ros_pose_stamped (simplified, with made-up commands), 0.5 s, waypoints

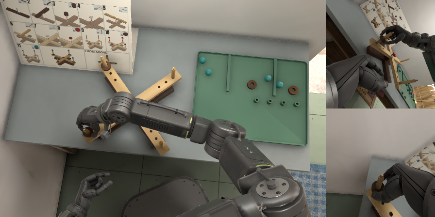R 451 112 120, -30 36 -89, 76 64 0, 17, tips 13 19 104, 13 58 105, 6 38 53, -9 36 47, -19 35 43. L 288 111 107, 1 -100 1, -91 0 41, 8, tips 12 -25 105, 13 -54 106, 6 -37 62, -8 -33 55, -18 -33 50. Base. Camera 187 -37 1130, 23 -10 -97, -40 -92 0
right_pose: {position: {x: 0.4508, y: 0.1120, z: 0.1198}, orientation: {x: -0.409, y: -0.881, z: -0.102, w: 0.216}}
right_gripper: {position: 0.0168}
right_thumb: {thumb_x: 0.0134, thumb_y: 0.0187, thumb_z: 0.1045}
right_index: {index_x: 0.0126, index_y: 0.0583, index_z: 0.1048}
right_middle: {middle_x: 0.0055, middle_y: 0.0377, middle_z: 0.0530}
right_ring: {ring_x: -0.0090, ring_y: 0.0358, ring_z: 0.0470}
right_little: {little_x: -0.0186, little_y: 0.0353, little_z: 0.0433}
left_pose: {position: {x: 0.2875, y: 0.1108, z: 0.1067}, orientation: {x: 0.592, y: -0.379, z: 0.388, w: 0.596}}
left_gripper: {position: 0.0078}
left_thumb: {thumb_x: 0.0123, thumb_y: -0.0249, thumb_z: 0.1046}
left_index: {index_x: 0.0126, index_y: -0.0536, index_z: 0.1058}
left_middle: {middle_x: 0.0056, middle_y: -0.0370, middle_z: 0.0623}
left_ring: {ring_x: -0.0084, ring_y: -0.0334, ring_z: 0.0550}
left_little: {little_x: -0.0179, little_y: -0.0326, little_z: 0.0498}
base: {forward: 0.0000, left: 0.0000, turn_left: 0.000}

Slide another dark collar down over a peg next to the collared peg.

right_pose: {position: {x: 0.4552, y: 0.1125, z: 0.0869}, orientation: {x: -0.421, y: -0.875, z: -0.104, w: 0.215}}
right_gripper: {position: 0.0011}
right_thumb: {thumb_x: 0.0141, thumb_y: 0.0291, thumb_z: 0.1024}
right_index: {index_x: 0.0142, index_y: 0.0481, index_z: 0.1028}
right_middle: {middle_x: 0.0055, middle_y: 0.0370, middle_z: 0.0537}
right_ring: {ring_x: -0.0091, ring_y: 0.0360, ring_z: 0.0468}
right_little: {little_x: -0.0186, little_y: 0.0353, little_z: 0.0423}
left_pose: {position: {x: 0.2876, y: 0.1109, z: 0.1067}, orientation: {x: 0.592, y: -0.380, z: 0.388, w: 0.596}}
left_thumb: {thumb_x: 0.0122, thumb_y: -0.0249, thumb_z: 0.1046}
left_index: {index_x: 0.0121, index_y: -0.0538, index_z: 0.1058}
left_middle: {middle_x: 0.0056, middle_y: -0.0370, middle_z: 0.0618}
left_ring: {ring_x: -0.0085, ring_y: -0.0334, ring_z: 0.0551}
left_little: {little_x: -0.0176, little_y: -0.0326, little_z: 0.0499}
